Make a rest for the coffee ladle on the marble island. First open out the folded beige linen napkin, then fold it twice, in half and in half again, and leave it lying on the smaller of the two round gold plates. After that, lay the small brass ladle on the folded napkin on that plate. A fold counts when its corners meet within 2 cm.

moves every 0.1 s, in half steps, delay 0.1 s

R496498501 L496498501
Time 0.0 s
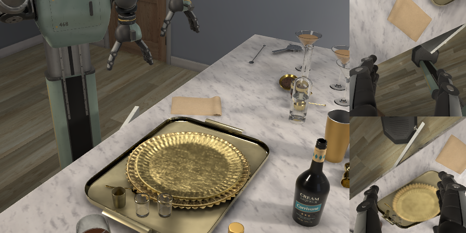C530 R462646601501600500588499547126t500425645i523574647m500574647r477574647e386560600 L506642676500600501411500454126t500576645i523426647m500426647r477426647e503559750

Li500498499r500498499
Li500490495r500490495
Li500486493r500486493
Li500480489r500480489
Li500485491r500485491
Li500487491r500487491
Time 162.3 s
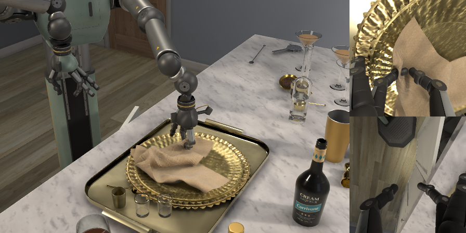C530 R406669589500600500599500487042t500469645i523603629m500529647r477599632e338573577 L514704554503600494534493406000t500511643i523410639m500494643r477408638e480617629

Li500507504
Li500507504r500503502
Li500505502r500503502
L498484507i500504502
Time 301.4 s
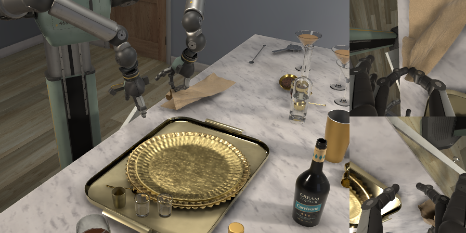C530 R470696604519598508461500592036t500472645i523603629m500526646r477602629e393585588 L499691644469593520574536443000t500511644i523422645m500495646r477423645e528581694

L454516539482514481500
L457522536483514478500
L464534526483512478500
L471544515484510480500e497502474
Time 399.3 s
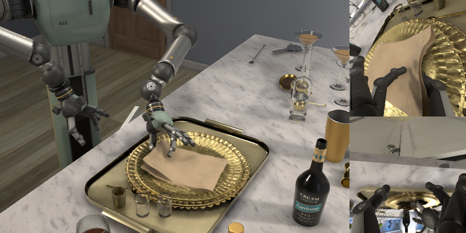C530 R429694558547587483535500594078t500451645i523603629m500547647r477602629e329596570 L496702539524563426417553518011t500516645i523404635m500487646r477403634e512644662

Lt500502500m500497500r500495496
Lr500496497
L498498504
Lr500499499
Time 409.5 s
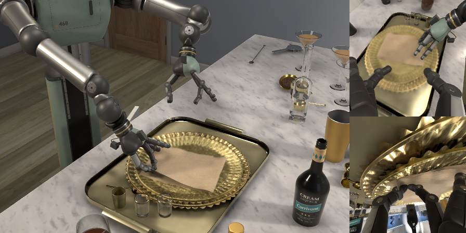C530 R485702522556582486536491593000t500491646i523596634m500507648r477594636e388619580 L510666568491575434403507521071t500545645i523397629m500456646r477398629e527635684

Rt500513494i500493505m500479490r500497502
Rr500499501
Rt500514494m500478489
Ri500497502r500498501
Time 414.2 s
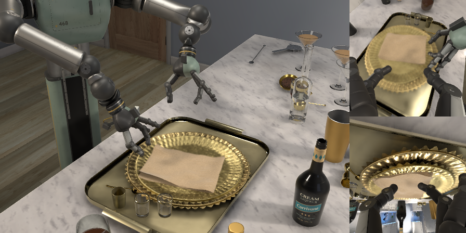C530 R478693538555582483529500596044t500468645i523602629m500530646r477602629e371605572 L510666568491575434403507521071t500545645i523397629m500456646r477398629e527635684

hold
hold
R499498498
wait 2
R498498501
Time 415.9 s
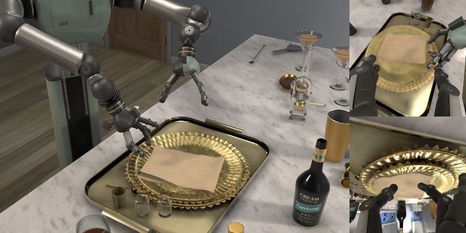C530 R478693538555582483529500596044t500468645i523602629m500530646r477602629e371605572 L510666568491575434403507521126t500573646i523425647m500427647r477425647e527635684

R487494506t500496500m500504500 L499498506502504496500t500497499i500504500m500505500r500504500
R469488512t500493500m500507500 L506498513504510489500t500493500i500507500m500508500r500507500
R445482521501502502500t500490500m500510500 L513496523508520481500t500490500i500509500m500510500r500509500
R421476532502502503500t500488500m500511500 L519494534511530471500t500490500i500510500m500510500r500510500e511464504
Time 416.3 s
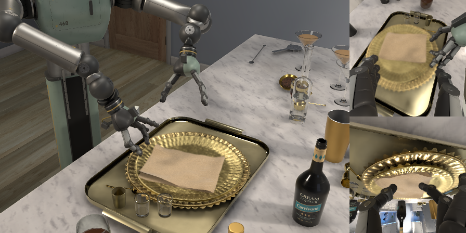C530 R474692540555582483529500596052t500464645i523602629m500534646r477602629e365602571 L511666570492577436404512527119t500570645i523432647m500433647r477432647e527633684

R406474536501502504500t500488500m500512500 L522494541512536467500t500491499i500510499m500511499r500510499e516446510
R399482539502502506500t500487500m500512500 L527496545513538464500t500493499i500510499m500511499r500510499e516440513
R397492540502504506500t500487500m500512500 L527496545514538463500t500494500i500510500m500510500r500510500e513438513
R397502540t500488500m500511500 L526496543514538463500t500494500i500510500m500510500r500511500e509442508
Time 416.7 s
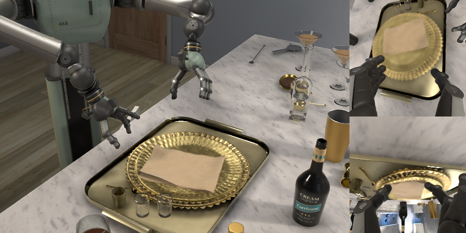C530 R454688548551584483531500595080t500451645i523602629m500549647r477602629e346596569 L517666579496584445421530553096t500560645i523445646m500447646r477445646e531621688

R399508539502502503500 L529496543514538463500t500493500i500511500m500511500r500511500e506448508
R403510538504502505500 L529498543514538463500t500491500i500512500m500512500r500512500e506450511
R419508533502502506500e464500506 L530498545516540465500t500491500i500512500m500512500r500511500e503450513
R439506525501502504500e458500508 L533498548516540465500t500490500i500512500m500512500r500512500e502454516
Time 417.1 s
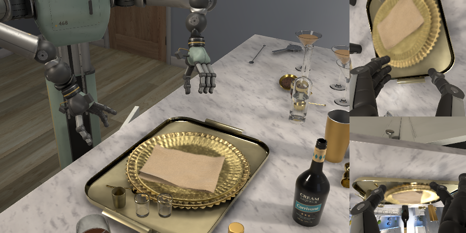C530 R432690556548586483533500594097t500442645i523602629m500557647r477602629e329595570 L524666588505589455450541576075t500553645i523458647m500459646r477458647e533610692

R466500514 L537500547515542468500t500490500i500512500m500511500r500512500e501456517
R483502508 L542504551516542469500t500490500i500512500m500511500r500512500e501464524
L545504551516544472500t500490500i500512500m500512500r500512500e500464526
L551508554519544475500t500490500i500507500m500505500r500507500e500472526
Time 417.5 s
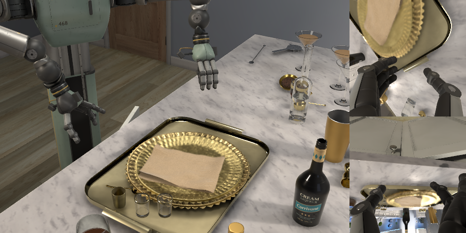C530 R426691559547586483534500594098t500441645i523602629m500557647r477602629e324595571 L533667599513592463487539591051t500542645i523472647m500473647r477472647e533601699

L553506555519546475500t500489500i500505500m500505500r500505500e500478526
L551506554519546475500t500488499i500504500m500503500r500504500e501490527
L551506554519546475500t500488499e501496527
R498498501 L552508556520546477500t500497499
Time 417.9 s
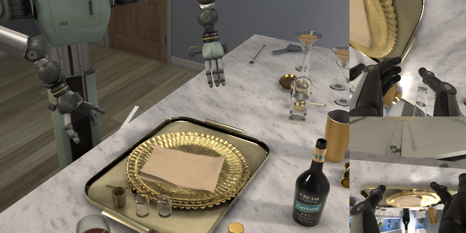C530 R426691559547587483534500594098t500441645i523602629m500557647r477602629e324595571 L545669611519593470526525593033t500530645i523479647m500479647r477479647e533598706

L552508556520546477500t500492498i500506499m500505499r500505499
L551508554519546475500t500498500i500501500m500501500r500501500
L555508553519546475500t500496500i500499500m500499500r500499500
L558512551521546475500t500499500i500499500m500499500r500499500
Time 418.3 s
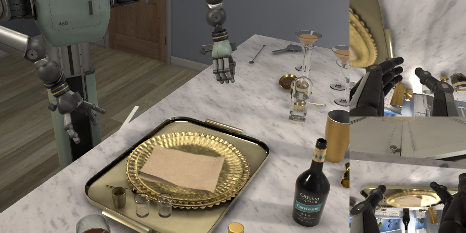C530 R426691558547587483534500594098t500441645i523602629m500557647r477602629e324595571 L557671623525593475560505580024t500524644i523482646m500482646r477482646e533600714

L566516548523546477500t500493498i500503499m500504499r500504499
L573520541524546479500t500499500i500499500m500499500r500499500
L578522538525544480500t500498500i500501500m500501500r500501500e500500497
L584524538528544481500t500501502i500498501m500498501r500497501e499496493
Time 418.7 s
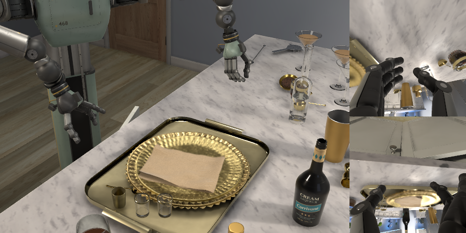C530 R426691559547587483534500594098t500441645i523602629m500557647r477602629e324595571 L573675633533593481582482554021t500521644i523482646m500482646r477482646e533601717

L584522536527546479500t500501501
L584524536525546480500
L564518529520534484500i500499500m500499500
L530508515511516491500
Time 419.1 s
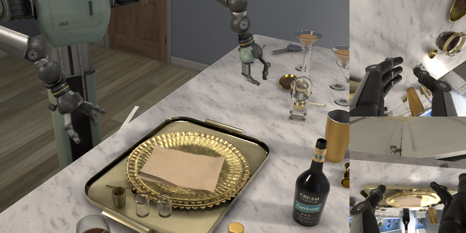C530 R426691559547587483534500594098t500441645i523602629m500557647r477602629e324595571 L592681641540591487591463519023t500522645i523481647m500481647r477480647e533602716

hold
hold
hold
hold
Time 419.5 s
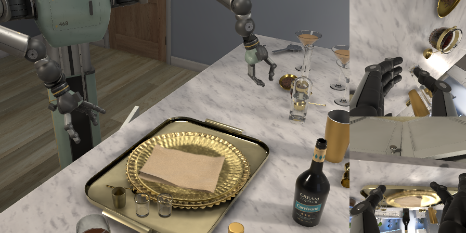C530 R426691559547587483534500594098t500441645i523602629m500557647r477602629e324595571 L594682642541590488591460515024t500522645i523480647m500480647r477480647e534602716

hold
L496496501
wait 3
L539516507506514495500
R497500502500502500500 L578536512513526490500
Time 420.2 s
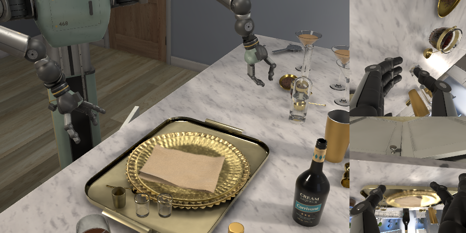C530 R426691559547587483534500594098t500441645i523602629m500557647r477602629e324595571 L594682641542590488591460513024t500522645i523480647m500480647r477480647e534603715

R500500503 L589548506514524492500
L583548498511516494500
L562536495505510496500
L539522497503506498500
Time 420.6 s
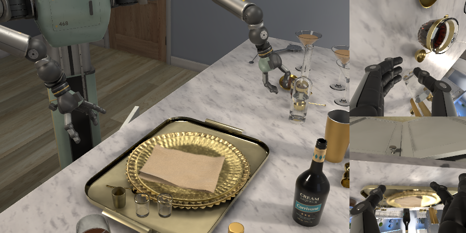C530 R427691559547587483535500594098t500441645i523602629m500557647r477602629e325595571 L613692642544589489589456496024t500522645i523480647m500480647r477480647e534607702

L517508499
hold
hold
hold
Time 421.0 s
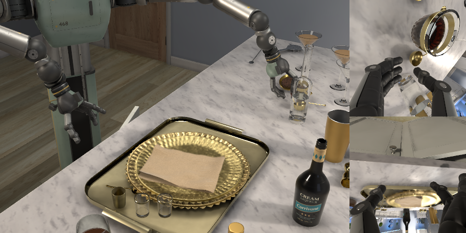C530 R426691559547587483535500594098t500441645i523602629m500557647r477602629e325595571 L617695642544589489589455494024t500522645i523480647m500480647r477480647e534608699

L511512501
L524528504
L525534503
L522532503502500499500
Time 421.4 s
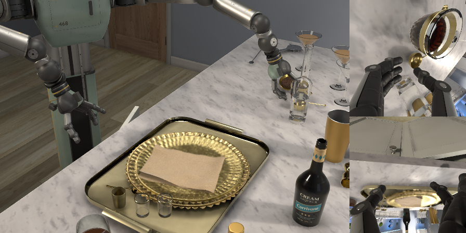C530 R426691559547587483535500594098t500441645i523602629m500557647r477602629e325595571 L621699643544589489589455494024t500522645i523480647m500480647r477480647e533612694

L515528503
L510522503
L504510502
hold
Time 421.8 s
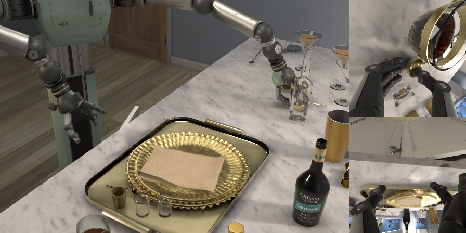C530 R426691559547587483535500594098t500441645i523602629m500557647r477602629e325595571 L625705643544589490589455494024t500522645i523480647m500480647r477480647e531617687

hold
L494496502
hold
Lt500499500i500502500m500502500r500502500
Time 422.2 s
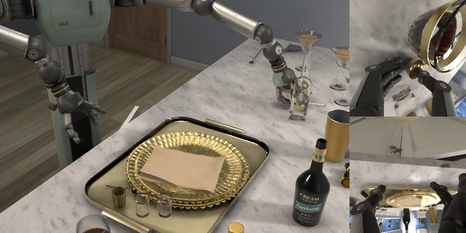C530 R426691559547587483535500594098t500441645i523602629m500557647r477602629e325595571 L625705642545589490589455494024t500522645i523480647m500480647r477480647e531617687

L495498504500498500500t500495500i500506500m500505500r500506500
L495500504m500505500
L494502502t500495500i500506500m500505500r500506500
L494502502t500495500i500506500m500505500r500506500
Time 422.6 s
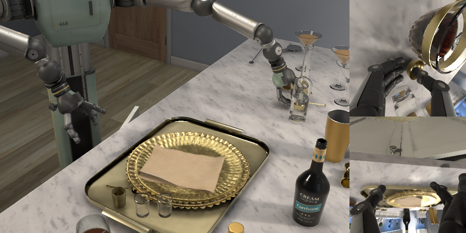C530 R426691559547587483535500594098t500441645i523602629m500557647r477602629e325595571 L625706643544589490589455494015t500517645i523486647m500485647r477486647e531618687

Lt500495500i500506500m500505500r500506500
L497500502t500495500i500506500m500505500r500506500
Lt500495500i500506500m500506500r500506500
L496500501t500495500i500505500m500506500r500505500
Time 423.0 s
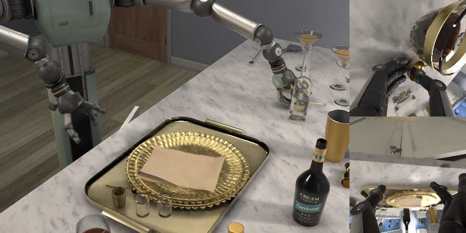C530 R426691559547587483535500594098t500441645i523602629m500557647r477602629e325595571 L625707643545589490589455494004t500512645i523493647m500491647r477492647e531618686

Lt500495500m500503499
Lt500496498i500503498m500503498r500503498
Lt500491495i500504497m500506496r500505497
L494496502t500487493i500506497m500509496r500506497
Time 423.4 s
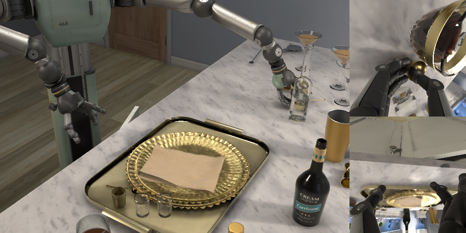C530 R426691559547587483535500594098t500441645i523602629m500557647r477602629e325595571 L625707643544589490589455494000t500509644i523497645m500491647r477497646e531619686

Lt500489494
Li500504499m500511496r500504499
Lt500491496m500512495r500504498
hold
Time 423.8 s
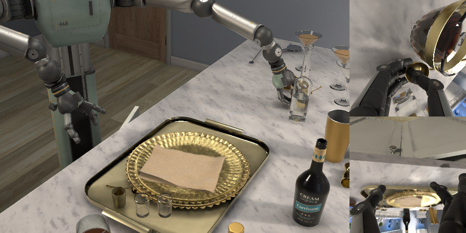C530 R426691559547587483535500594098t500441645i523602629m500557647r477602629e325595571 L625707643544589490589455494000t500506643i523501644m500491647r477500645e531619686

Lm500512495
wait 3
L494496502
hold
hold
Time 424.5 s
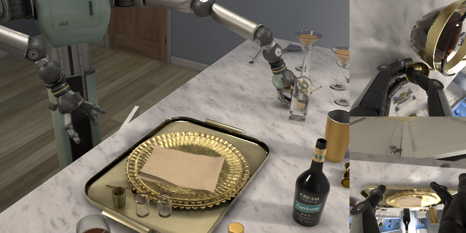C530 R426691559547587483535500594098t500441645i523602629m500557647r477602629e325595571 L625707643544589490589455494000t500507643i523501644m500492647r477500644e531618686

L487482503
L476470501
L464460503
L452458504
